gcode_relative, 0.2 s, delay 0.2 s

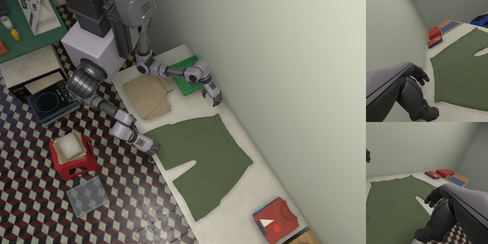R 325 -196 183, 17 33 -93, 98 -13 13, 64, tips 15 7 125, 24 86 126, 5 86 125, -14 86 122, -36 86 110. L 494 183 182, 7 -7 -99, -96 27 -9, 64, tips 15 -7 124, 24 -86 125, 5 -86 125, -14 -86 122, -36 -87 110. Base. Camera 608 -576 1641, -12 36 -93, 89 45 6

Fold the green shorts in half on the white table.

T1 G91 G1 X0.0 Y0.0 Z0.0 A0.0 B0.0 C0.0 S63.5
M100 (base) -8.0 44.9 -4.4
